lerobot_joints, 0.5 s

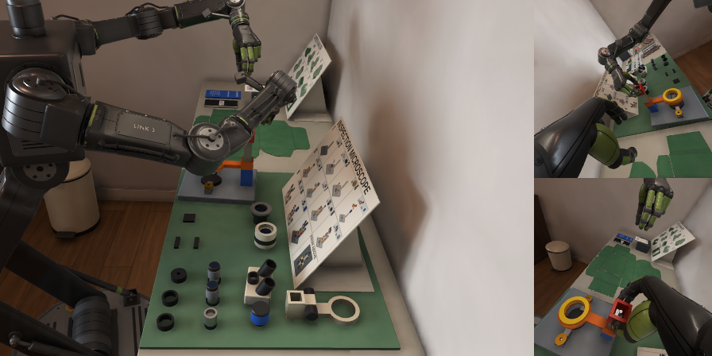R joints 70 8 -57 60 89 -78 -22, 529 60 212, -32 11 -94, 33 94 0, 31, tips 15 23 124, 24 69 125, 6 69 125, -10 43 56, -22 42 50. L joints 87 44 -70 50 123 -92 -75, 569 291 313, 1 -18 -98, -9 98 -18, 51, tips 15 -14 124, 24 -80 125, 6 -80 125, -10 -41 66, -21 -39 59. Torso joints 437. Base. Camera 209 -1028 778, 28 79 -54, 95 -30 6
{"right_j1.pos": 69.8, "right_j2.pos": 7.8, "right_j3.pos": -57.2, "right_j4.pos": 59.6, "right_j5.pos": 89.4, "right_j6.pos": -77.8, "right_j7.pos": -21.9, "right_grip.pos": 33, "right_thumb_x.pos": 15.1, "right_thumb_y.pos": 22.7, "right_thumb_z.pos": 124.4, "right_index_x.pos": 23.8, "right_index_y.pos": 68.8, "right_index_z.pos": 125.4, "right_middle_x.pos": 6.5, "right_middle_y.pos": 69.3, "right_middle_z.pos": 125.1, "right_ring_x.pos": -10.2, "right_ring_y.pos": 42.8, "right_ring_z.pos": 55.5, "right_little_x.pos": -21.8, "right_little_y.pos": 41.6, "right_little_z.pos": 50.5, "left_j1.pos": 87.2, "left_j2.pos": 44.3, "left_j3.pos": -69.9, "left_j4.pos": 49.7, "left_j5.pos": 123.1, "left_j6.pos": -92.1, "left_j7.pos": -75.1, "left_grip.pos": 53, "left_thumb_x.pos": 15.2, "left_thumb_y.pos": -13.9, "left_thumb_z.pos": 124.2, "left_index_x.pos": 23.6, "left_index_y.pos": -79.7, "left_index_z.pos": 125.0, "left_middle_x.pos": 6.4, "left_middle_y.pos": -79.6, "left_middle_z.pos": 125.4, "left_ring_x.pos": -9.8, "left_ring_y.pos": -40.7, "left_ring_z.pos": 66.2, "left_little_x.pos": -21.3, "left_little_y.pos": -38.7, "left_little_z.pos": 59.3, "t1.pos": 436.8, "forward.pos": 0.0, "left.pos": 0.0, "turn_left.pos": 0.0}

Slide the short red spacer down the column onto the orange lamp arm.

{"right_j1.pos": 68.7, "right_j2.pos": 7.9, "right_j3.pos": -57.3, "right_j4.pos": 59.3, "right_j5.pos": 88.9, "right_j6.pos": -77.0, "right_j7.pos": -22.8, "right_grip.pos": 17, "right_thumb_x.pos": 17.0, "right_thumb_y.pos": 45.8, "right_thumb_z.pos": 118.4, "right_index_x.pos": 22.2, "right_index_y.pos": 56.0, "right_index_z.pos": 121.8, "right_middle_x.pos": 5.5, "right_middle_y.pos": 58.7, "right_middle_z.pos": 121.3, "right_ring_x.pos": -10.4, "right_ring_y.pos": 43.1, "right_ring_z.pos": 55.1, "right_little_x.pos": -21.0, "right_little_y.pos": 40.9, "right_little_z.pos": 51.0, "left_j1.pos": 87.2, "left_j2.pos": 44.3, "left_j3.pos": -69.9, "left_j4.pos": 49.7, "left_j5.pos": 123.1, "left_j6.pos": -92.0, "left_j7.pos": -75.1, "left_grip.pos": 53, "left_thumb_x.pos": 15.2, "left_thumb_y.pos": -14.0, "left_thumb_z.pos": 124.3, "left_index_x.pos": 23.7, "left_index_y.pos": -79.5, "left_index_z.pos": 125.0, "left_middle_x.pos": 6.4, "left_middle_y.pos": -79.3, "left_middle_z.pos": 125.4, "left_ring_x.pos": -9.8, "left_ring_y.pos": -40.7, "left_ring_z.pos": 66.4, "left_little_x.pos": -20.6, "left_little_y.pos": -38.8, "left_little_z.pos": 58.9, "t1.pos": 436.8, "forward.pos": 0.0, "left.pos": 0.1, "turn_left.pos": 0.0}
